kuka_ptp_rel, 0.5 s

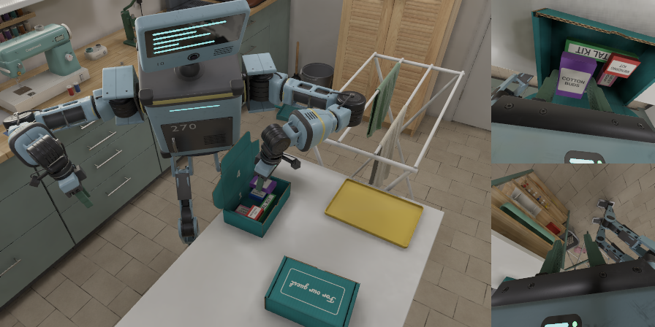R joints 92 79 -53 118 -76 96 110, 397 -367 150, -1 24 -97, -94 -33 -8, 38. L joints 113 57 -86 128 -80 86 122, 366 199 90, -14 -16 -98, 78 -63 0, 49. Torso joints 418. Base. Camera 1296 24 998, -75 9 -66, 16 99 -4

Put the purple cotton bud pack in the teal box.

L: PTP_REL {A1 -5.76, A2 -0.05, A3 -2.97, A4 -0.23, A5 -7.20, A6 -4.13, A7 -0.80}
L: GRIP(47.1)
